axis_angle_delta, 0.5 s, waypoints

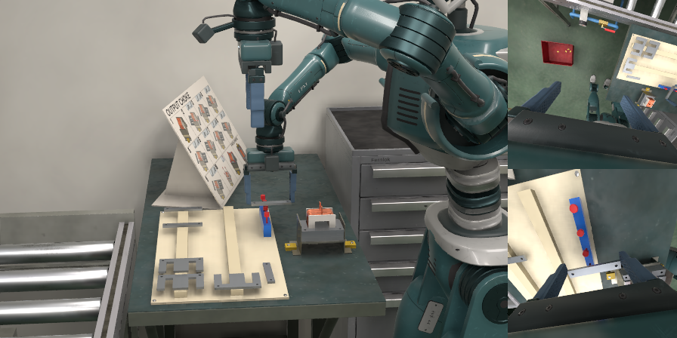R 361 -319 83, 0 7 -100, -100 -4 -1, 95. L 430 234 442, 0 0 -100, 0 -100 0, 110. Base. Camera 515 1585 788, -6 -95 -31, -100 6 -1

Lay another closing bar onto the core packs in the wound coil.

right position: -9.7 3.0 -1.5; rotation: -0.02 0.00 1.00 1.0; gripper: 8.5
left position: 0.0 0.0 0.0
base: 0.0 0.0 0.0
